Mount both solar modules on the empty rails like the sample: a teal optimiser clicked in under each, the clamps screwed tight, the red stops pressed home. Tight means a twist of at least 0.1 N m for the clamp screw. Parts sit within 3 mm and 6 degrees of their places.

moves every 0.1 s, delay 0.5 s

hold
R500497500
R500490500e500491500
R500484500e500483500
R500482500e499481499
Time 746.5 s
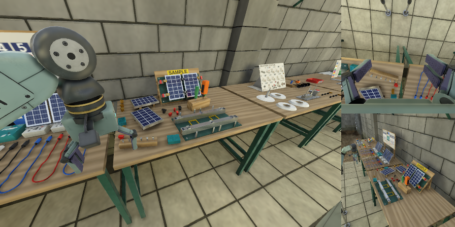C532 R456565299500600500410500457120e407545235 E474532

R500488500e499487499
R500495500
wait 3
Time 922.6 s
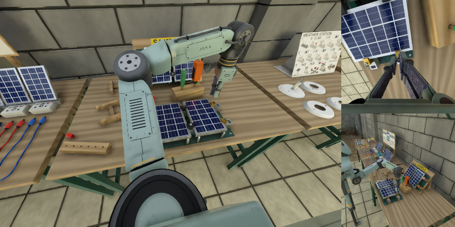C548 R554589360500600500505500600008e471543328 E489549

R504504500
R500504500
R500504500
R500506500
R500507500
hold
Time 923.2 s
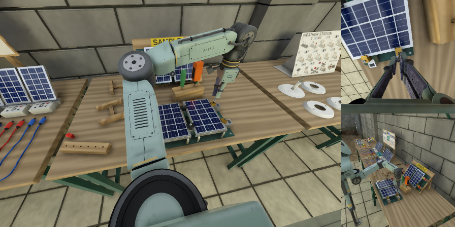C548 R557590360500600500505500600008e474544328 E489549

hold
R500500500
hold
R500502500
R500507500
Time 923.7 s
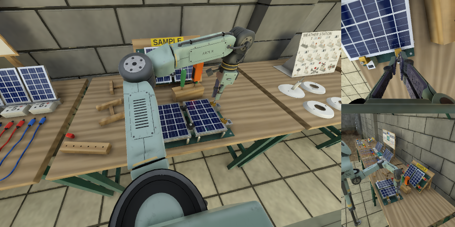C548 R557593360500600500505500600008e474545329 E489549

R500513500e498503500
R500515500
R500512500
R500510500
R500508500
hold
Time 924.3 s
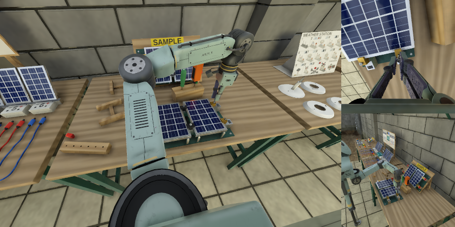C548 R557595361500600500505500600008e473546329 E489549

R501501499500500499500
hold
hold
R501501498500500500513
R502500498
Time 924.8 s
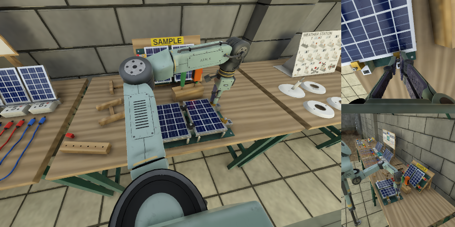C548 R557600361500600500504500600008e473548330 E489549

hold
R501500500
hold
hold
hold
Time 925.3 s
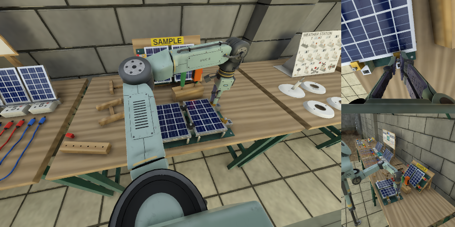C548 R557600361500600500504500600011e472548330 E489549

hold
R500486500500492500500
R500472500500483500540e504481494
R500464500500472500540e505475492
R499464501500462500540e506482494
R499465502500458500538e506488496
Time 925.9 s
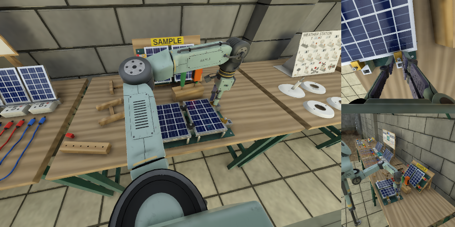C548 R557600361500600500504500600021e472548330 E489549

R499466502499457500500e507485494
R498468503500457500500e506489496
R498469504500456500500e507491497
R497471505500456500500e507486494
R497472506500457500500e508487495
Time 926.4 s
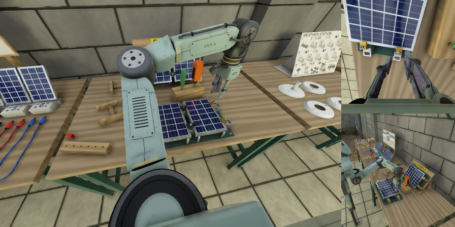C548 R557585361500600500458500591036e474540327 E489549

R495474507500458500500e508492497
R494475511500457500500e509490496
R492479514500457500500e508488494
R490482517500457500500e508495499
R487489521500457500500e506500501
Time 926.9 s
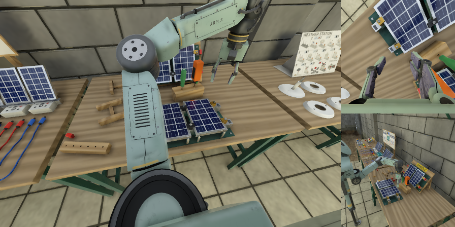C548 R556568363500600500406500533062e478534324 E489549

R486496524500458500500
R485499525500457500500
R484500525500457500500
R484501526501458501500e507498499
R484501527501458501500e510498500
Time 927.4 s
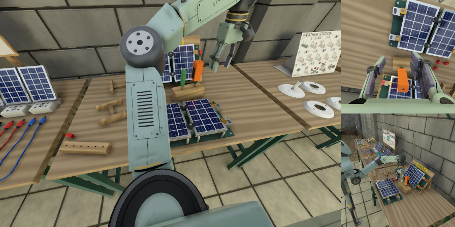C548 R551556370500600500411500455062e482529323 E489549

R483501528501458500500e513500503
R482503529500459500500e515505504
R484506526500465500500e514507504
R488509520501473500500
R494507511501485501500
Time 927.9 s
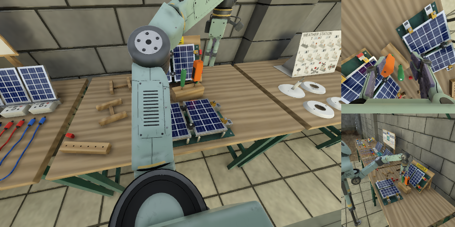C548 R543556384500600500470500405062e486529323 E489549

hold
R500500500501499500500
hold
R499499500500500500500
hold
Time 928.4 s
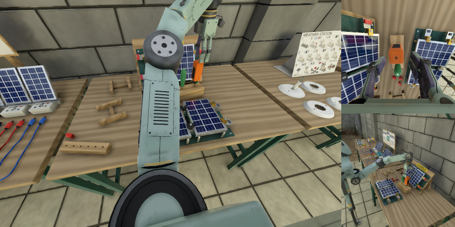C548 R535559397500600500532499405062e493532325 E489549

hold
hold
R500512500
R501525500500501500500
R500534500
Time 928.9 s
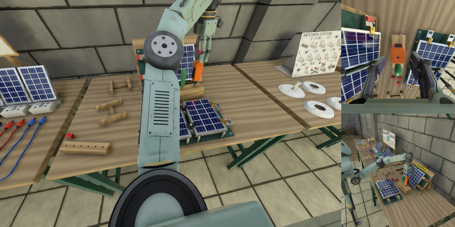C548 R535559397500600500534500406062e493532325 E489549

R500536500e480510503
R500534500e483509503
R501531500e486510503
R501523500
R500513500500500500469
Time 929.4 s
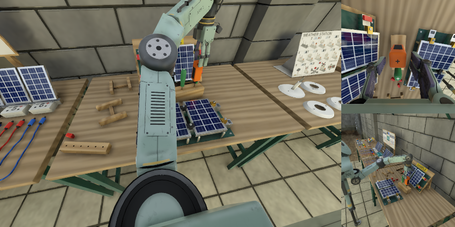C548 R535566397500600500534500406062e489534326 E489549

R500505500
R500503500
hold
hold
hold
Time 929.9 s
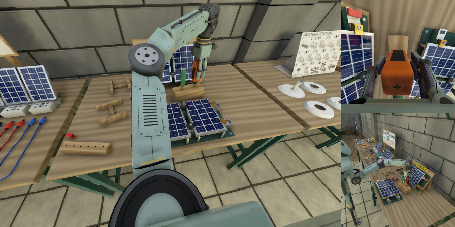C548 R535582397500600500533500406062e481539328 E489549

hold
hold
R500485500
R500469500
R500458499
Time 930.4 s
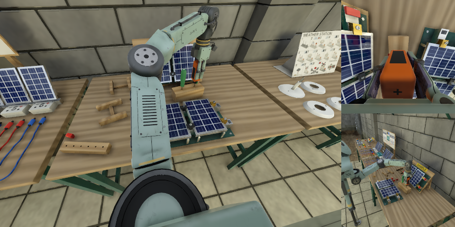C548 R535583397500600500533500406042e480540328 E489549

R499454498
R497454492500504500500e514481491
R493457483500508500500e499479486
R485470467500512500500e468479481
R478483452500515500500e444483478
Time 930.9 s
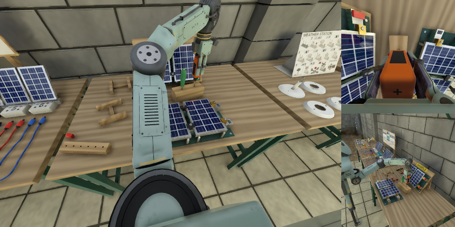C548 R535575397500600500533500406041e483538328 E489549

R474494445499516500500e437491476
R473498441499518500500e439504480
R474505442498517500500e444513482
R475511444498516500500e449514480
R482517460498512500500e464512484
